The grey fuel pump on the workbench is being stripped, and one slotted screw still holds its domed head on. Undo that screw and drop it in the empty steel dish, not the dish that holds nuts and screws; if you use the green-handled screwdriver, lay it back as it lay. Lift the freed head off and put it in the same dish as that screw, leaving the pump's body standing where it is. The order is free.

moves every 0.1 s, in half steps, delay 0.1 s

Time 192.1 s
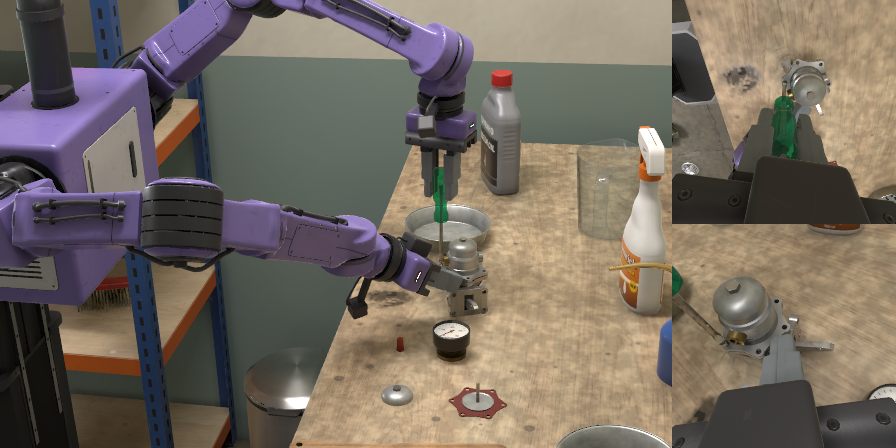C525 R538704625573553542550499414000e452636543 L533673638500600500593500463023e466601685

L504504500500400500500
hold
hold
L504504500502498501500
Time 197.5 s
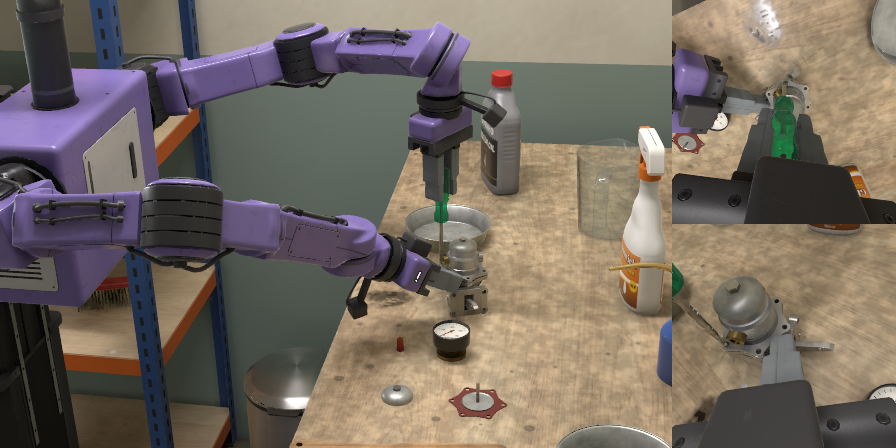C525 R538704625573553542550499414000e452636543 L533673638500600500558500581023e482635702

L505504503502350501500
L504504502502350501500
L504504502502350501500e489464495
L504504502500350500500
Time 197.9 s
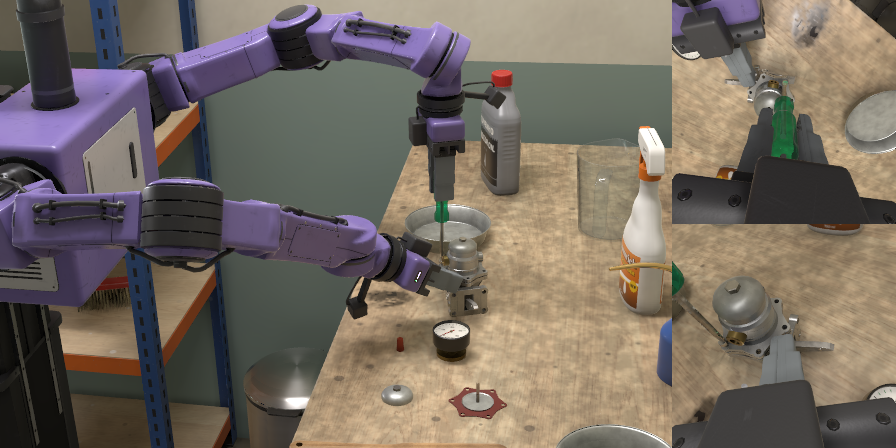C525 R538704625573553542550499414000e452636543 L533673638501600500472501596023e481627702

L504504502500350500500
L504504502501350503500e487462487
L503504499501350503500
L503504499501350503500
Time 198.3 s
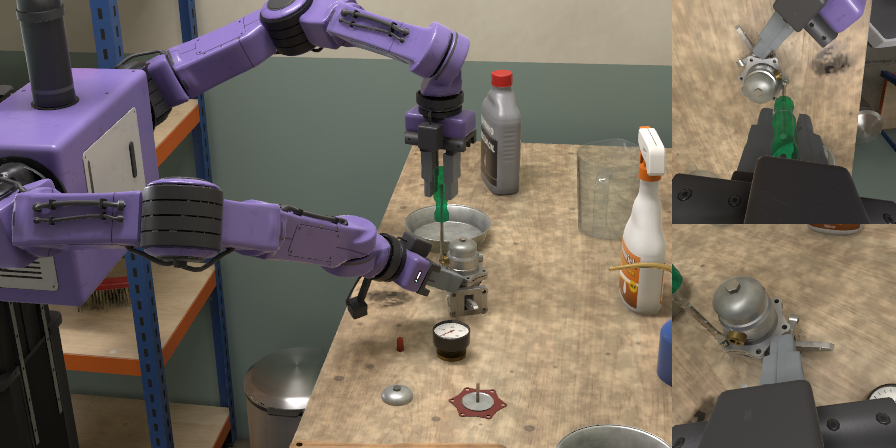C525 R538704625573553542550499414000e452636543 L533673638501600500407501538023e478621701

L503504499502350501500e483464480
L503504499500350500500
L503504499499350502500
L503504499499350502500e482468478
